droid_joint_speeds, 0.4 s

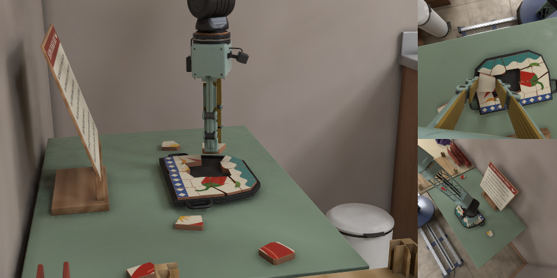R joints 8 45 94 1 43 -39, 851 -116 79, -2 1 -100, -50 87 2, 54. Torso joints 83. Base. Camera -64 1015 539, 61 -74 -30, -77 -63 -1

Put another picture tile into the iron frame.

[0.01, 0.05, -0.03, 0.00, -0.02, -0.07, 0.71, 0.000, 0.000, 0.000, 0.000]
